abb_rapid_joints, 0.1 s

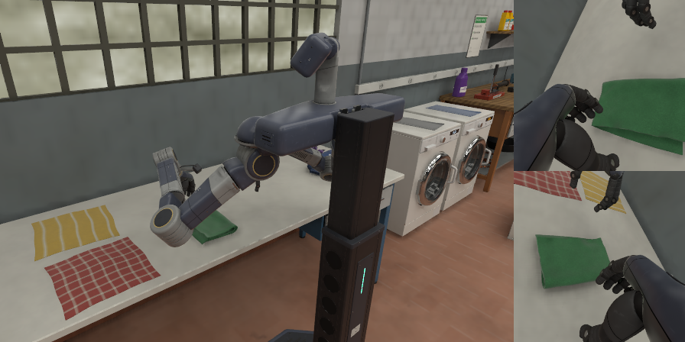R joints 30 42 -75 115 34 -84 20, 401 7 972, 0 0 -100, 71 70 0, 62, tips 15 8 124, 21 85 125, 4 86 125, -13 86 121, -28 89 109. L joints 70 59 -77 98 79 -73 -31, 474 246 973, 0 0 -100, -63 78 0, 63, tips 15 -8 125, 21 -86 125, 4 -86 125, -13 -86 122, -27 -88 109. Torso joints 630. Base. Camera -634 794 1611, 71 -58 -40, -63 -78 0
T_ROB_R: MoveAbsJ [30.4,42.0,-74.6,115.4,34.1,-83.8,19.6], vmax, fine, tool0;
T_ROB_R: g_MoveTo 62.1;
T_ROB_R: Set_thumb [15.2,8.4,124.4];
T_ROB_R: Set_index [20.9,85.5,125.4];
T_ROB_R: Set_middle [4.1,85.5,125.3];
T_ROB_R: Set_ring [-12.9,86.2,121.3];
T_ROB_R: Set_little [-27.6,88.6,109.1];
T_ROB_L: MoveAbsJ [70.3,59.0,-76.9,98.3,78.5,-73.2,-31.1], vmax, fine, tool0;
T_ROB_L: g_MoveTo 62.7;
T_ROB_L: Set_thumb [15.1,-8.1,124.5];
T_ROB_L: Set_index [21.2,-85.8,125.4];
T_ROB_L: Set_middle [3.9,-85.8,125.2];
T_ROB_L: Set_ring [-12.6,-86.0,121.5];
T_ROB_L: Set_little [-27.1,-87.7,109.1];
Set_torso [630.2];
Set_base [0.0,0.0,0.0];

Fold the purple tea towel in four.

T_ROB_R: MoveAbsJ [30.8,41.9,-74.6,115.4,34.3,-83.7,19.2], vmax, fine, tool0;
T_ROB_R: g_MoveTo 62.0;
T_ROB_R: Set_thumb [15.3,8.1,124.4];
T_ROB_R: Set_index [20.9,85.3,125.4];
T_ROB_R: Set_middle [4.1,85.3,125.2];
T_ROB_R: Set_ring [-12.9,86.0,121.3];
T_ROB_R: Set_little [-27.6,88.4,109.1];
T_ROB_L: MoveAbsJ [70.2,59.0,-76.9,98.4,78.3,-73.2,-30.8], vmax, fine, tool0;
T_ROB_L: g_MoveTo 62.5;
T_ROB_L: Set_thumb [15.2,-7.8,124.5];
T_ROB_L: Set_index [21.0,-85.4,125.4];
T_ROB_L: Set_middle [3.9,-85.6,125.2];
T_ROB_L: Set_ring [-12.6,-85.8,121.5];
T_ROB_L: Set_little [-27.0,-87.8,109.1];
Set_base [1.3,-4.8,0.0];
